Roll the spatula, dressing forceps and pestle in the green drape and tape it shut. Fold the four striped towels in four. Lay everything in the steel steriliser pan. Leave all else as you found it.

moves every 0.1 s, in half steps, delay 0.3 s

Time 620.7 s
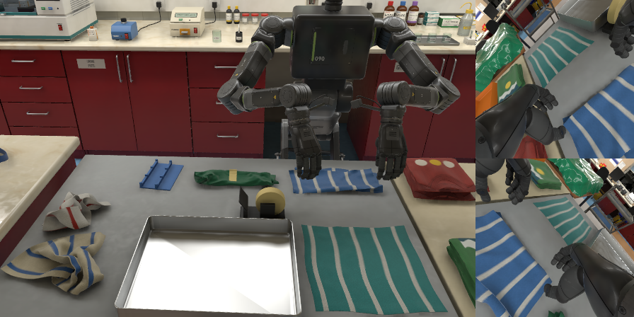C530 R555658507497599512535512407042t515518624i521575625m503576626r487576622l473578609e500630581 L608656504502599514511485598045t515483624i521423625m504423625r487423622l472420610e671624568

R534496522491464495500t500499500i500501500m501501499r500501500 L532484553487502502500t500503500i500497500m500498500r500498500l500498500e556502530
R532498521493464496500 L531486555487504502500t500502500r500498500
R530498520493464496500m500501500 L529486554488504500500t500502500i500498500m500497500r500497500l500498500
R528498519495464497500 L526486552490502501500m500498500r500498500
R527500518497464498500l500501500 L522488550492502502500t500502500i500498500m500498500r500498500l500498500
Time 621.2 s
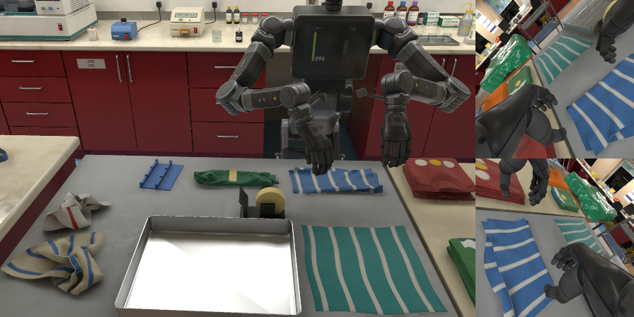C530 R563658512498600504562504421043t515518624i521576625m504576625r487577622l473579609e498632583 L615652515500600503513497599052t515487624i521420625m504420625r487420622l472417609e683626574

R526502515499464497500 L520490549495502501500
R526506515499464497500 L519490548496502500500t500502500i500498500m500498500r500498500l500498500
R524508514498464499500 L518488549496502500500m500499500r500499500
R524510514500462500500 L516490548495502501500t500502500m500499500r500499500
R524512514500462500500 L518490549495502501500i500499500m500499500
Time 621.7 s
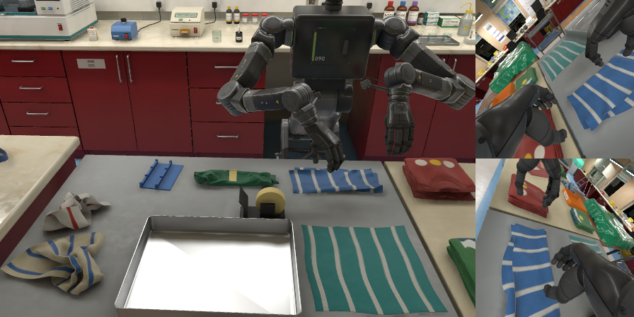C530 R570658516500600500583500444044t515517624i521576625m504577625r487577622l473579609e499632583 L621650526499600495515506599057t515489624i521417625m504417625r487417622l472414609e694627582

R524514514500462500500 L515492550495502501500i500498500m500498500r500498500l500499500
R524516514500464500500 L515492550496502500500
R524514511501466498500t500499500i500501500m500501500r500501500 L513492546496502500500t501501500l500499500
R520514509501470498500 L511494541496502500500
R514512508500476500500 L508496535
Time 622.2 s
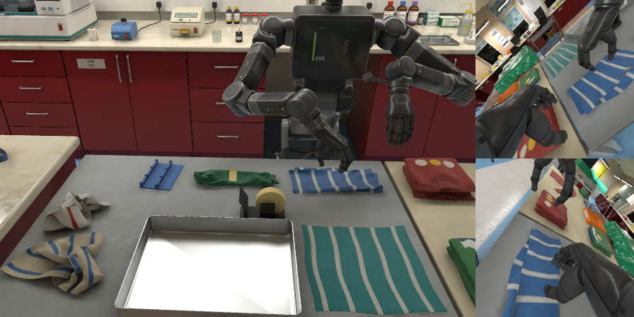C530 R576662519500600500596500473044t515517624i521576625m504577625r487577622l473579609e504632580 L625648538498599490517511598061t514491624i521415625m504415625r487415622l472413609e702626590

R509508508500482500500 L506496526497500501500t500501500
R507504504498490499500 L502496517
L499498509
hold
R499498502500500500500
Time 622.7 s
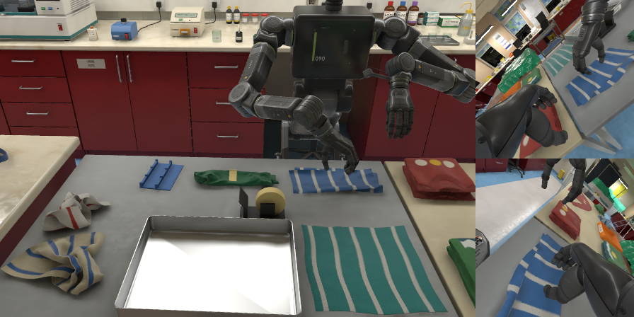C530 R581665521501600500600499495046t515517624i521577625m504578625r487578622l473579609e509632578 L627647546498599486517514597062t515492624i521415625m504415625r487414622l472412609e706626595

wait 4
L496498502
hold
hold
hold
R497500501
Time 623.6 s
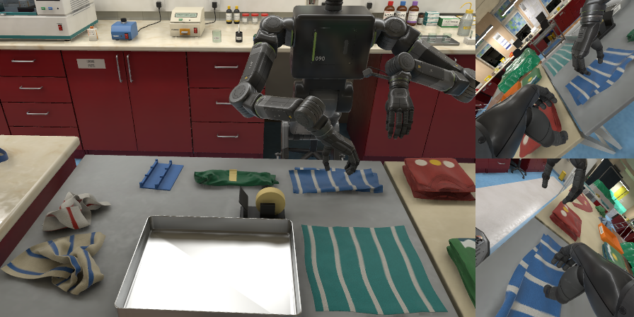C530 R581666520501600500600499495046t515517624i521577625m504578625r487578622l473579609e510632578 L627647547497599486517514598062t515492624i521415625m504415625r487414622l472412609e707626595

R496502500
R492506498
R493510496
R493514496
R493516496
R495518497
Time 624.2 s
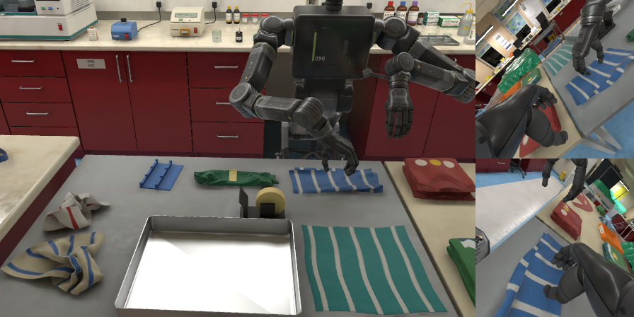C530 R580667520501600500600499495046t515517624i521577625m504578625r487578622l473579609e510632578 L627647547497599486517514597062t515492624i521415625m504415625r487414622l472412609e706626595

R497520501
R499518502
R499514502
R499510502
R499506502
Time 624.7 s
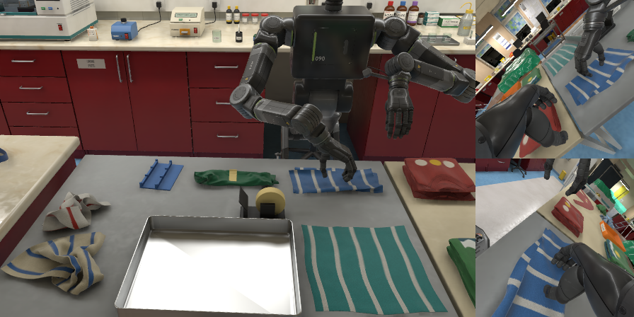C530 R579672519501600500600499495046t515517624i521577625m504578625r487578622l473579609e510634579 L627647547497599486517514598062t515492624i521415625m504415625r487414622l472412609e706626595

R499502502
hold
hold
hold
R499500502
R499502502
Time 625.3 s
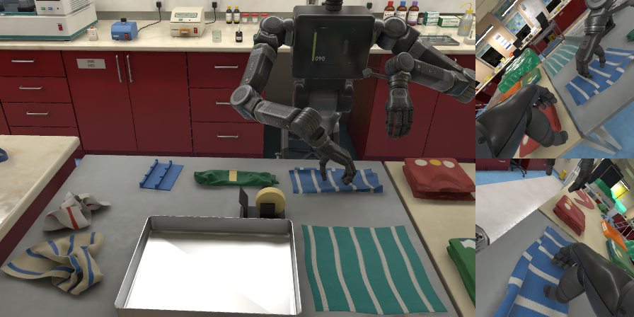C530 R579674519501600500600499495046t515517624i521577625m504578625r487578622l473579609e511635579 L627647547497599486517514598062t515492624i521415625m504415625r487414622l472412609e706626595

R499506502502498501500
R499506502
R499506502500500500500
R496508502
R496508502i499500500
hold
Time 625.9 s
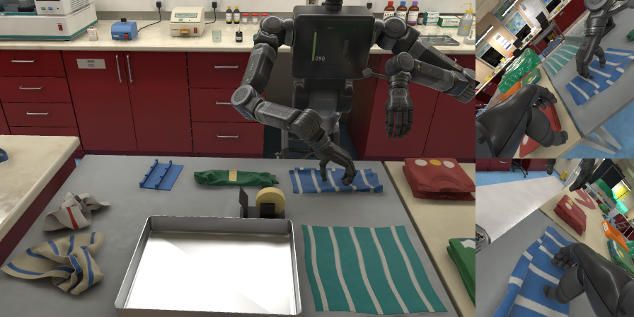C530 R580675519500600500600500496046t515516624i521577625m504577625r487578622l473579609e511635579 L627647547498599486517514598062t515492624i521415625m504415625r487414622l472412609e706626595

hold
hold
R496506502t500500501
Rm501500501
hold
Rt501500500
hold
Rm500501500
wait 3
Ri501500500
Rm499501500
Rt500503500i500498500m499498500r500497500l500498500
Rt500508499i500496500m500498500r500494500l500495500
Rt501517497i500492499m500495499l500495500
Rt502523495i500489498m500494499r500496500l500496500
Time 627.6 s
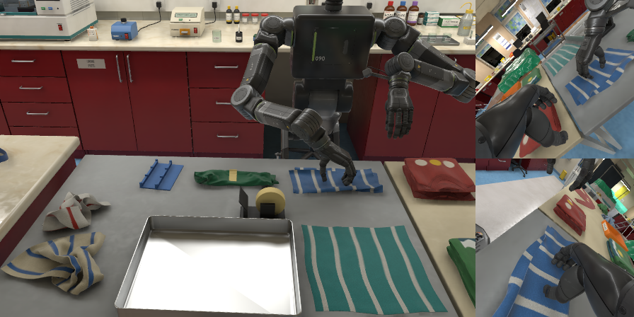C530 R579675519500600500600500496046t515516624i521577625m504577625r487578622l473579609e511635579 L627647547497599486517514597062t515492624i521415625m504415625r487414622l472412609e706626595

Rt502519495i499489498m500493499r500496500l500496500
R496506502t501510498m500495500r500495500l500495500
R496506502t499499501i500497500m500497500r500495500l500494500
R496506502501500503500t499494503i500500501m500498501r500495500l500495500
Rt499493503r500496500l500496500
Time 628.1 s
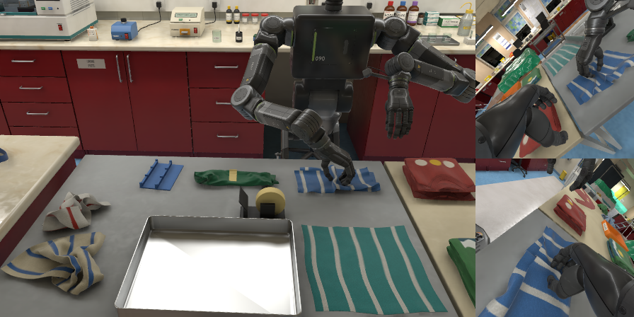C530 R580675519501600500600499496015t517538620i521566624m504570624r487571622l472573609e511635579 L627647547497599486517514598062t515492624i521415625m504415625r487414622l472412609e706626595

R496508502t499494502i500501501r500497500l500497500
Rr500498500
Rt499495501i501503501m500501501r500501500l500501500
Rt499492502i501505501m500502501r500504500l500505500
Rt499491502i500506501m500503501r500507500l500507500
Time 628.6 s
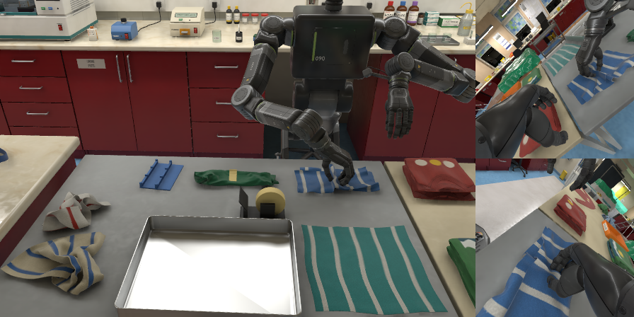C530 R580675519500600500600500496015t516535622i520563624m504566624r487563622l472565609e511635579 L627647547497599486517514597062t515492624i521415625m504415625r487414622l472412609e706626595

R495508501t500491502i500506501m500503501
Rt500490501i500506501m500503501
R496508502t500495501i500501501m500500501r500498500l500499500
Rt500499501i500502501m500501501l500498500
Rt500506499i500499500m500499500r500495500l500495500
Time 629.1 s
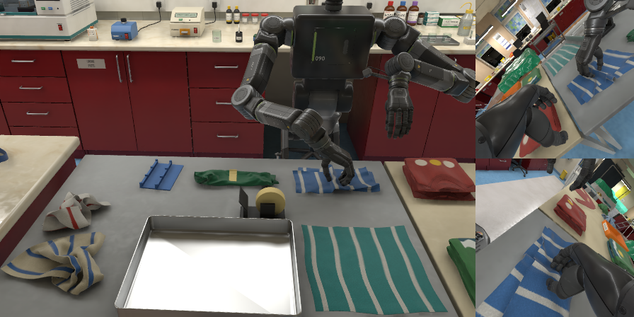C530 R580675519500600500600500496024t515529624i521567625m504568625r487570622l472571609e512635579 L627647547497599486517514597062t515492624i521415625m504415625r487414622l472412609e706626595

Rt501513497i500496499m500498499
R496508502t502518495i500492498m500496499r500497500l501497500
Rt502522492i500488497m500494498
Rt502522490i500487496m500493498r500498500l500498500
Rt502519491i499488496m500493498r500497500l500497500
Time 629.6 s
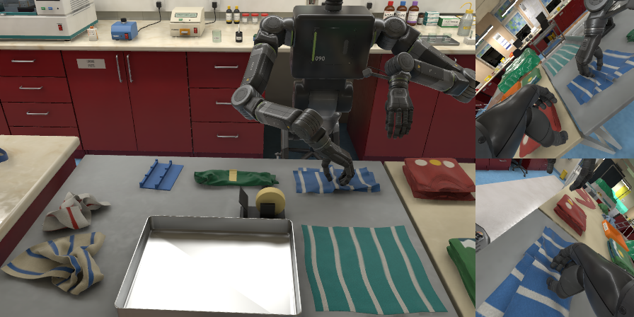C530 R580675519500600500600500496016t516535622i521565624m504567624r487565622l472567609e512635579 L627647547497599486517514597062t515492624i521415625m504415625r487414622l472412609e706626595

R495506504t502515493l500497500
Rt502513495i499489497r500497500l500497500
R496508502t503515493i500487496m501494499
Rt503516492i500486495r500498500l500498500
Rt503519490i500484494m500493498r500498500l500498500
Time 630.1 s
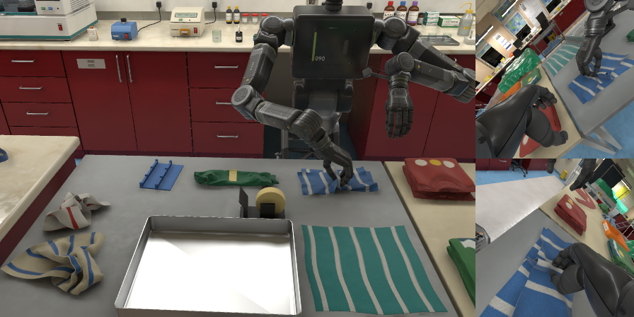C530 R580675519500600500600500496000t516547619i520561624m504561623r487561622l472563609e512635579 L627647547497599486517514597062t515492624i521415625m504415625r487414622l472412609e706626595

R496508502t503520489i500483494m500493497
Rt503521489m500492497
Rr500499500l500499500
Rt503522488i498482493r500498500
Rm500491497l500499500
hold
R496508502t503522488l500499500
Ri499481493
Rt503523488
Rr500499499
Rt504523487i500480492m501491496l500499500
Rt504524487r500499500
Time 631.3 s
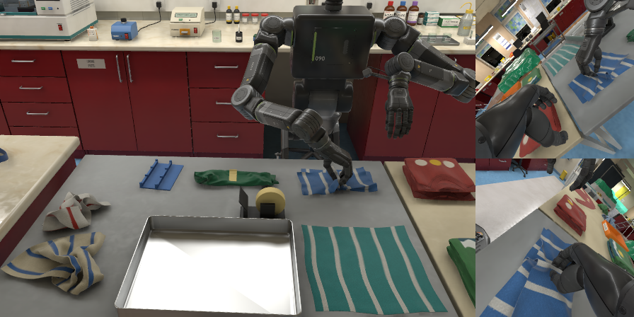C530 R580675519500600500600500496000t515547620i519561625m503559624r487557622l472558609e512635579 L627647547497599486517514597062t515492624i521415625m504415625r487414622l472412609e706626595

Rr500499500
Ri501479492
hold
R496508502l501499500
Rr500499500
R499498502500500500500t503524486
R496496502
R496492502m501490496
R495478504
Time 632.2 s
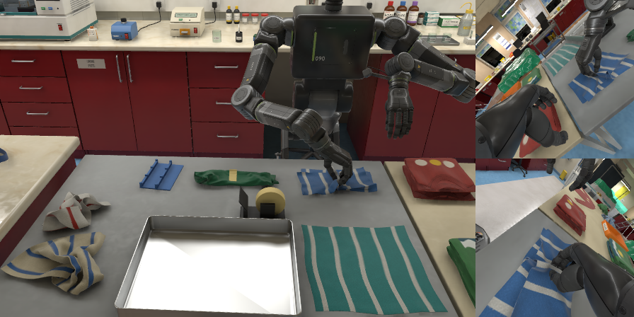C530 R580675519500600500600500496000t517547621i522561625m504559625r487555622l473557609e511635579 L627647547497599486517514598062t515492624i521415625m504415625r487414622l472412609e706626595

R498462503
R499448502
R499440502
R499432502502502501500t503525486
R497428501502504501500
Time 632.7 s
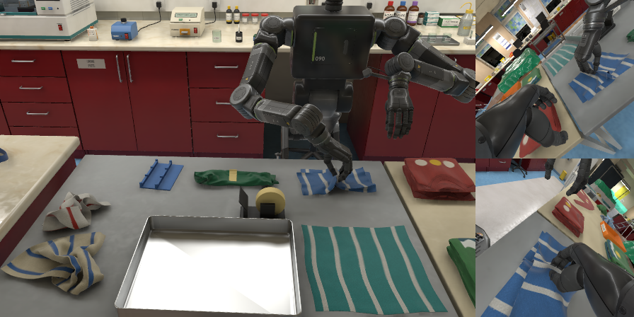C530 R579670519500600500600500496000t517547621i522561625m505559625r487555622l473556609e511634579 L627647547497599486517514597062t515492624i521415625m504415625r487414622l472412609e706626595

R497426501500508500500i498479492
R496424502500510500500r500499500l500499500
R494430503500510500500i498478491m500490495
R492440502500510500500
R490456501500514500500
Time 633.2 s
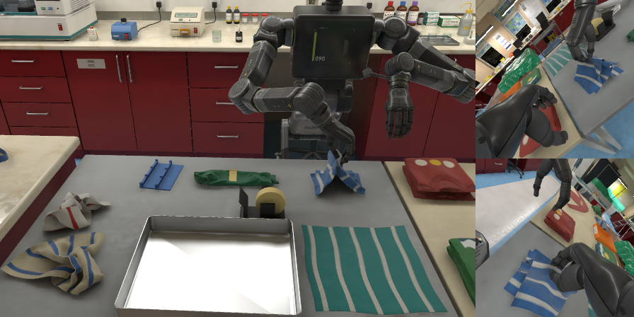C530 R579652519500600500600500491000t517547621i522561626m505558625r487554622l473556609e509626575 L627647547497599486517514598062t515492624i521415625m504415625r487414622l472412609e706626595

R490468501500520500500t503524486m500491496r500499500
R487476502500524500500
R485480503500526500500l500499500
R482482503500526500500
R480484502500526500500i496478491
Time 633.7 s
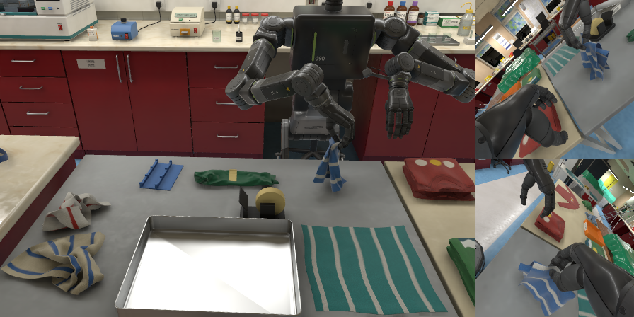C530 R577641519500600500597500477000t517549620i523560626m504557624r487553622l473556609e506623574 L627647547497599486517514598062t515492624i521415625m504415625r487414622l472412609e706626595

R476486502500526500500
R474488501500524500500
R476490502500522500500t504524486m501491496
R477492503500520500500
R482496503499514502500
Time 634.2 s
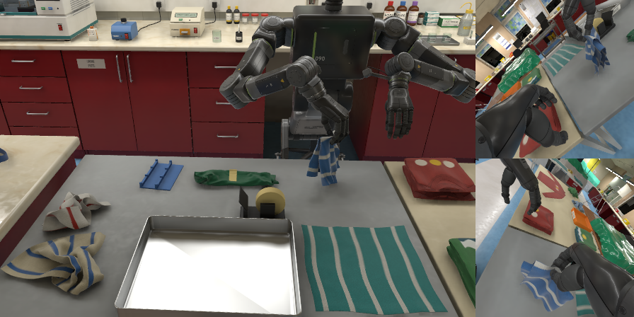C530 R572638519500600500590500457000t515549620i517561626m503556624r487553622l473555609e501623577 L627647547497599486517514598062t515492624i521415625m504415625r487414622l472412609e706626595

R487498502499510502500
R495498501500506500500
hold
hold
R498498503
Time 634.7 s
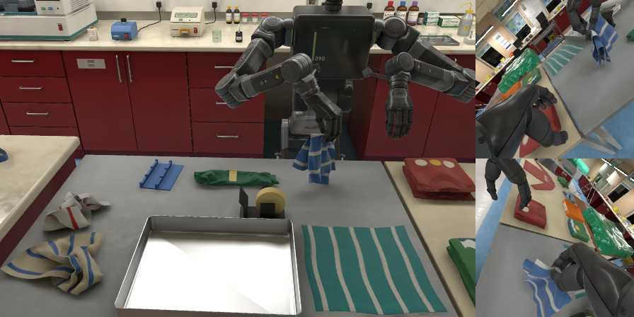C530 R568637519499600500584501446000t515549620i517561626m503556624r487553622l473555609e498623578 L627647547498599486517514598062t515492624i521415625m504415625r487414622l472412609e706626595

hold
hold
hold
hold
hold
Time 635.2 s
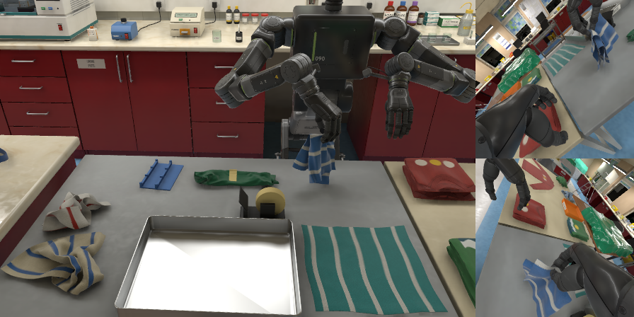C530 R568637519500600500584500446000t515549620i517561626m503556624r487553622l473555609e498623579 L627647547498599486517514598062t515492624i521415625m504415625r487414622l472412609e706626595

hold
hold
R490494501500504500500
R481492501500508500500
R469486498500514500500
R458484497498518499500
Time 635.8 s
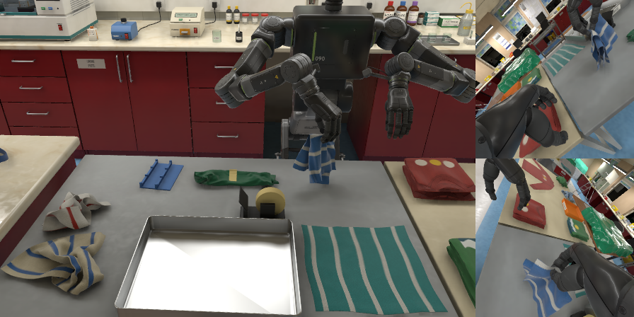C530 R568637519500600500584501446000t515549620i517561626m503556624r487553622l473555609e498623579 L627647547498599486517514598062t515492624i521415625m504415625r487414622l472412609e706626595

R446480494498522499500e465486517
R437480494500526500500
R432480493500530500500
R431482495500530500500
R431484495500530500500
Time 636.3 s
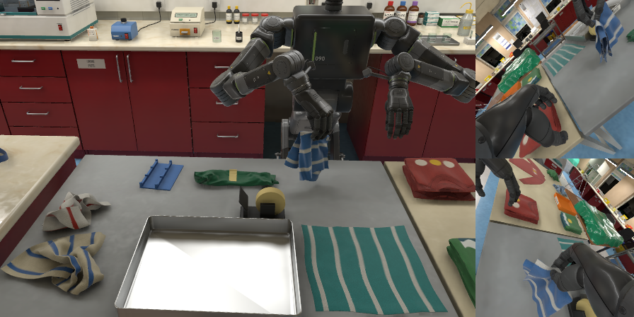C530 R560635518500600500577500436000t515549620i517561626m503556624r487553622l473555609e493622581 L627647547497599486517514597062t515492624i521415625m504415625r487414622l472412609e706626595

R430486494499528502500
R430492494499528502500
R430496494500526500500
R430498494500524500500
R428498493500524500500
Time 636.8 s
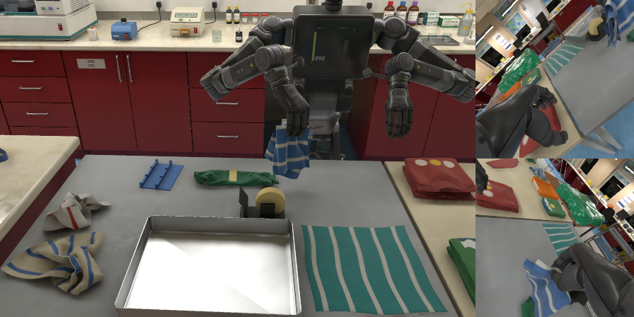C530 R543631516500600500559500419000t515549620i517561626m503556624r487553622l473555609e484619587 L627647547498599486517514598062t515492624i521415625m504415625r487414622l472412609e706626595

R430498494500524500500
R430498494500524500500
R430498494499522502500
R428498493499522502500
R429498491499522502500
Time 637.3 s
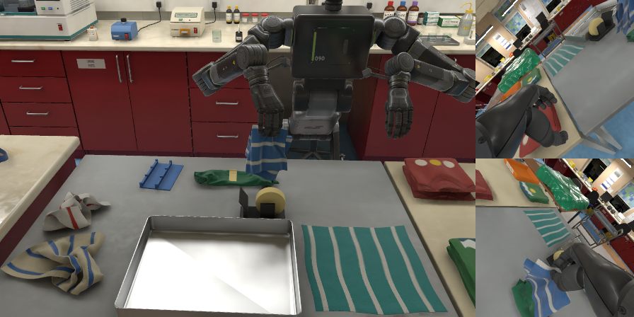C530 R526631514500600500540500409000t515549620i517561626m503557624r487553622l473555609e477618593 L627647547498599486517514598062t515492624i521415625m504415625r487414622l472412609e706626595

R428496493500524500500
R428498493500524500500
R427498495500524500500
R428500493500524500500
R428498493499522502500
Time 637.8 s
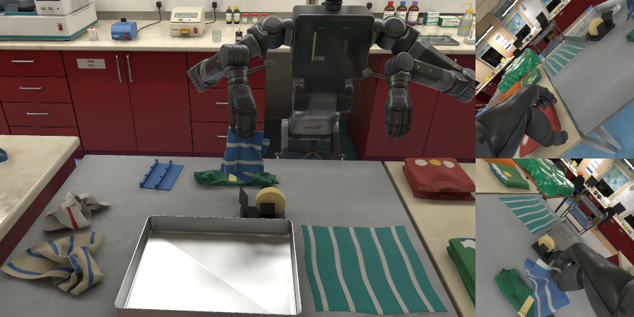C530 R508630511500600500522500402000t515549620i517561626m503557625r487553622l473555609e472616598 L627647547498599486517514598062t515492624i521415625m504415625r487414622l472412609e706626595

R437498494499520502500
R445498496499518502500
R460498498500514500500
R473498498500508500500
R487496499500504500500
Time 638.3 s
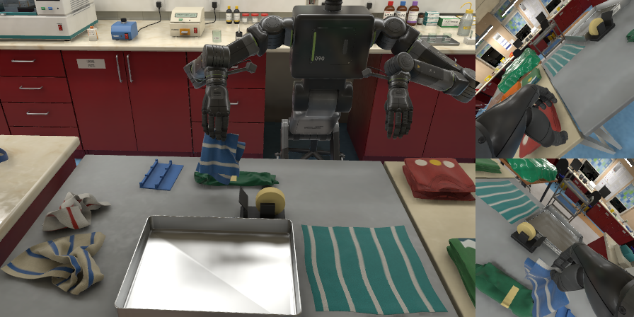C530 R490631509500600500503500400000t515549620i517561626m503557625r487553622l473555609e469615602 L627647547498599486517514598062t515492624i521415625m504415625r487414622l472412609e706626595

hold
hold
hold
hold
hold
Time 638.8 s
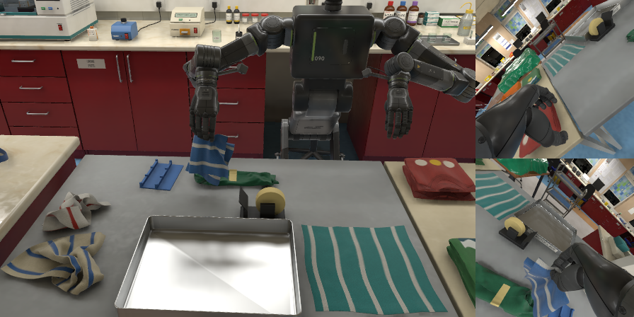C530 R484631509500600500496500400000t515549620i517561626m503557625r487553622l473555609e468614602 L627647547498599486517514598062t515492624i521415625m504415625r487414622l472412609e706626595

R503498502
hold
hold
hold
hold
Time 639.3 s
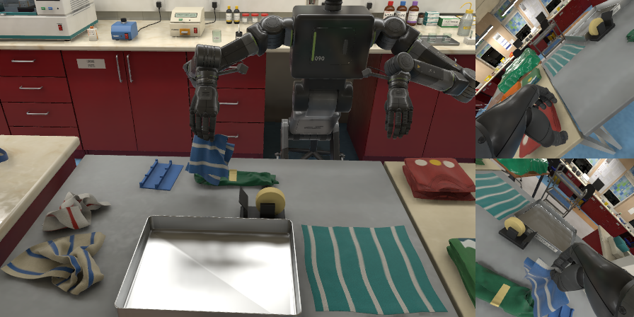C530 R484631509500600500496500400000t515549620i517561626m503557625r487553622l473555609e468614602 L627647547498599486517514598062t515492624i521415625m504415625r487414622l472412609e706626595

B504500500
B514498500
B528496501
B541495501
B549494501
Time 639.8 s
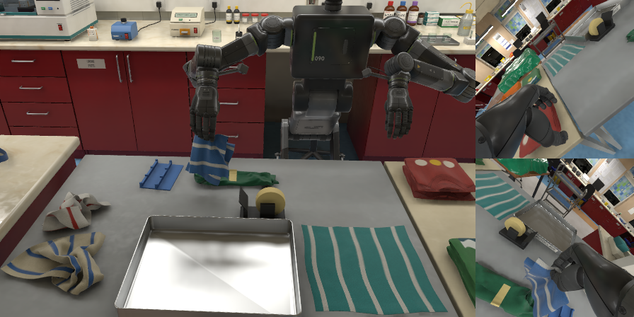C530 R484631509500600500496500400000t515549620i517561626m503557625r487553622l473555609e468614602 L627647547498599486517514597062t515492624i521415625m504415625r487414622l472412609e706626595

B552494501
B550494501
B542495500
B530496500
B515498500
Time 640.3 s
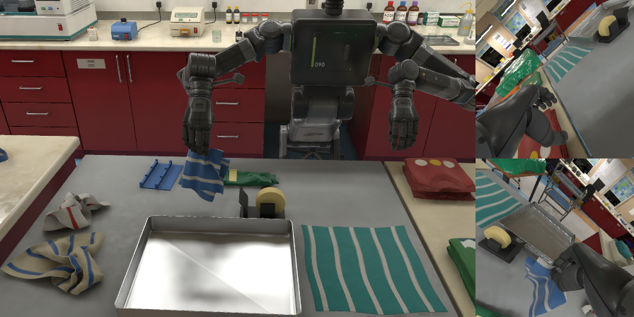C530 R481631486500600500496500400000t515549620i517561626m503557625r487553622l473555609e465614580 L623647524498599487517514598062t515492624i521415625m504415625r487414622l472412609e703626574

hold
hold
hold
hold
hold
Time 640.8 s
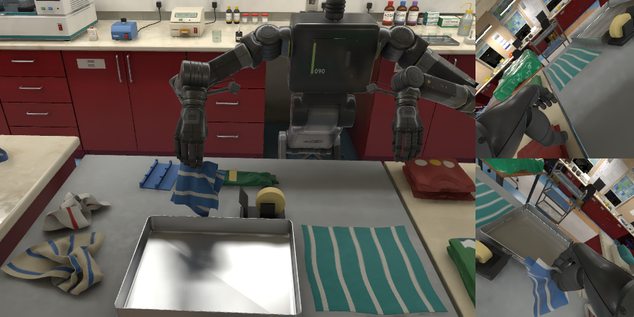C530 R478631472500600500496500400000t515549620i517561626m503557625r487553622l473555609e462614567 L621647511498599487517514598063t515492624i521415625m504415625r487414622l472412609e701626560

hold
hold
hold
hold
hold
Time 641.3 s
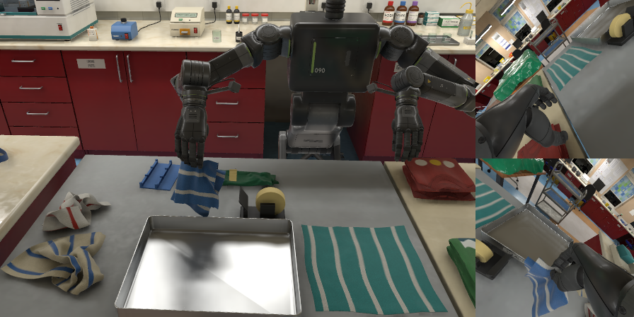C530 R479631473500600500496500400000t515549620i517561626m503557625r487553622l473555609e463614567 L621647511498599487517514598063t515492624i521415625m504415625r487414622l472412609e701626560

hold
hold
hold
hold
hold
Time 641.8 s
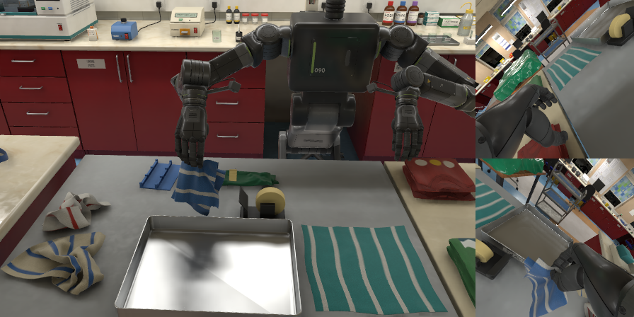C530 R479631473500600500496500400000t515549620i517561626m503557625r487553622l473555609e462614567 L621647511498599486517514598063t515492624i521415625m504415625r487414622l472412609e701626560

hold
hold
hold
hold
hold
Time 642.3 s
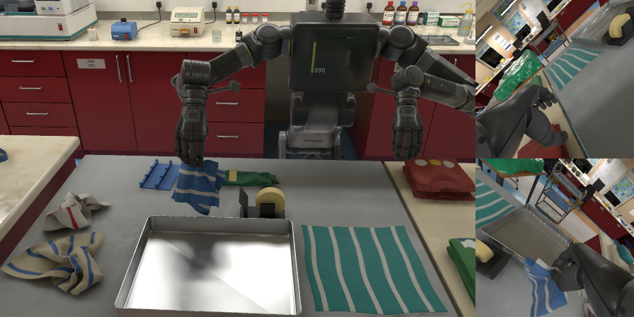C530 R479631473500600500496500400000t515549620i517561626m503557625r487553622l473555609e462614567 L621647511498599486517514598063t515492624i521415625m504415625r487414622l472412609e701626560

hold
hold
hold
hold
hold
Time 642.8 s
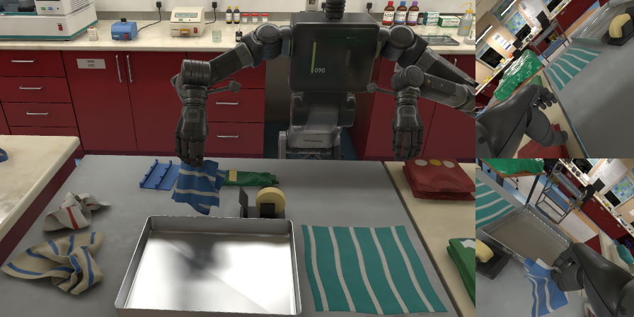C530 R479631473500600500496500400000t515549620i517561626m503557625r487553622l473555609e462614567 L621647512498599486517514598063t515492624i521415625m504415625r487414622l472412609e701626560

hold
R501498503496500500500
R501500505493500500500
R500502507487500502500
R500502507483500502500
R499506509477500500500
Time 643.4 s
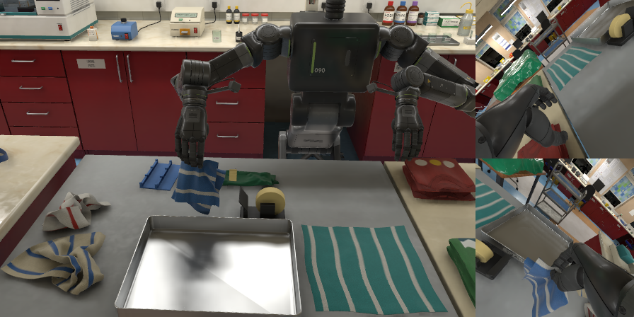C530 R479631473500600499496499400000t515549620i517561626m503557625r487553622l473555609e462614567 L621647511498599486517514598063t515492624i521415625m504415625r487414622l472412609e701626560

R500508512472500500500
R500508512471500502500
R502508513471500502500
R503508511472502500500
R501508510472502500500
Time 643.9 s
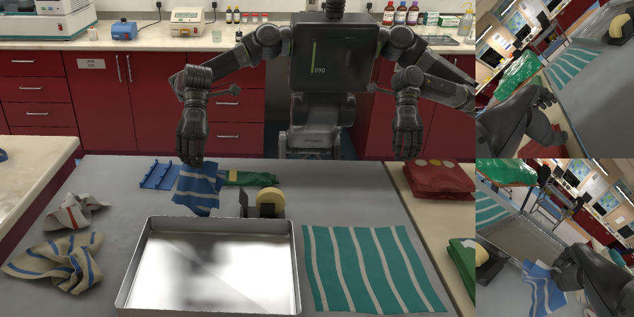C530 R478633474499599483496483401000t515549620i517561626m503557625r487553622l473555609e458617576 L621647511498599486517514598063t515492624i521415625m504415625r487414622l472412609e701626560

R501508510471500502500
R500510512471500502500
R503510511469500501500
R503510511471500502500
R504510509472500500500
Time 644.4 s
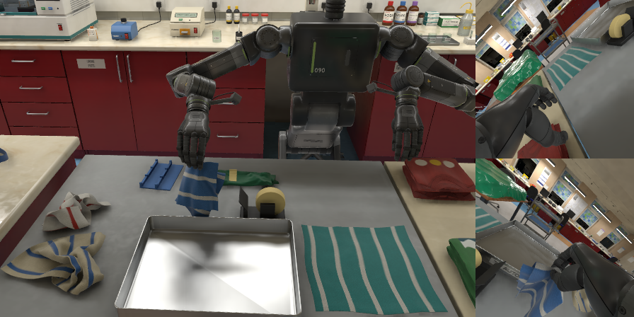C530 R478635475498592460496460408000t515549620i517561626m503557625r487553622l473555609e455618589 L621647512498599486517514598063t515492624i521415625m504415625r487414622l472412609e701626560

R502510508472500500500
R500510507474500501500
R500508507478500501500
R501506505484500500500
R501504505488500500500
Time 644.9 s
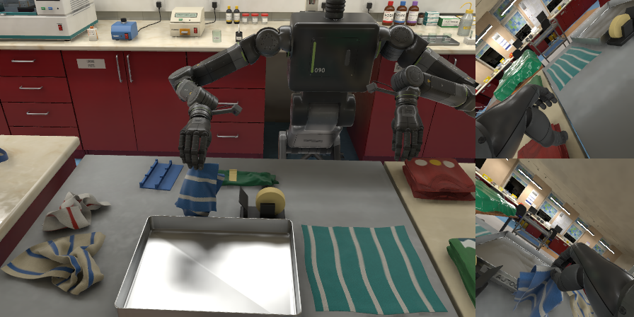C530 R479637477498579439496439421000t515549620i517561626m503557625r487553622l473555609e456625599 L621647512498599486517514598063t515492624i521415625m504415625r487414622l472412609e701626560

hold
hold
hold
hold
hold
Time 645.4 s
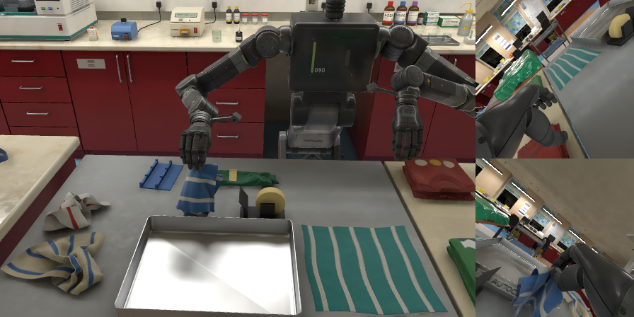C530 R479638478498571429497429429000t515549620i517562626m503557625r487553622l473555609e460634604 L621647512498599486517514598063t515492624i521415625m504415625r487414622l472412609e701626560

R499498497
hold
hold
R502500501
hold
